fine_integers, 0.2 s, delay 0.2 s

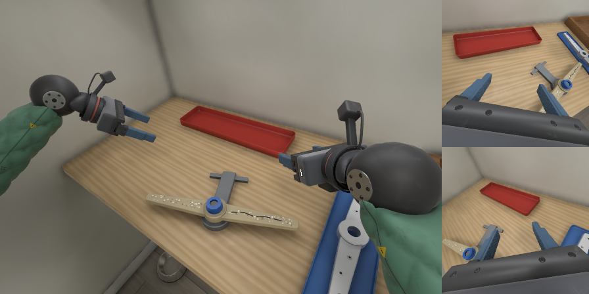R 748 -100 178, 62 57 -54, 67 -74 -2, 69. L 694 301 181, 59 -44 -68, -60 -80 1, 96. Camera 388 -148 499, 63 44 -64, 49 -86 -10
74791,-9956,17841,-23165,-8866,-12563,6883,69387,30126,18071,25308,-8320,11049,9629

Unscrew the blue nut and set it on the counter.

75931,-6460,15624,-21137,-12215,-10933,5984,67121,21983,15197,27087,-10486,7954,8586
